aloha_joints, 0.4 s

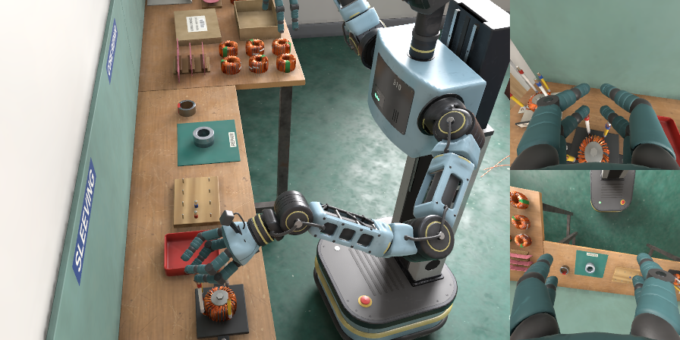R joints -24 147 68 82 -39 115 139, 371 -176 1193, 0 0 -100, 0 100 0, 112, tips 19 -66 131, 19 66 131, -19 66 131, -19 -66 131. L joints 54 47 -30 82 41 -51 108, 725 373 975, 91 0 -41, 0 -100 0, 13, tips 19 15 131, 19 -15 131, -19 -16 131, -19 15 131. Torso joints 561. Base. Camera 792 1030 1817, -21 -71 -67, -96 29 -1
[0.937, 0.814, -0.527, 1.436, 0.709, -0.896, 1.888, 0.12, 0.019, 0.015, 0.131, 0.019, -0.015, 0.131, -0.019, -0.016, 0.131, -0.019, 0.015, 0.131, -0.422, 2.558, 1.182, 1.422, -0.678, 2.002, 2.421, 1.00, 0.019, -0.066, 0.131, 0.019, 0.066, 0.131, -0.019, 0.066, 0.131, -0.019, -0.066, 0.131, 0.561, 0.000, 0.000, 0.000]

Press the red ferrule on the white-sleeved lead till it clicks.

[0.902, 0.793, -0.535, 1.391, 0.700, -0.843, 1.877, 0.12, 0.019, 0.015, 0.131, 0.019, -0.015, 0.131, -0.019, -0.015, 0.131, -0.019, 0.016, 0.131, -0.435, 2.573, 1.180, 1.401, -0.682, 2.002, 2.411, 1.00, 0.019, -0.066, 0.131, 0.019, 0.066, 0.131, -0.019, 0.066, 0.131, -0.019, -0.066, 0.131, 0.560, 0.000, 0.000, 0.000]
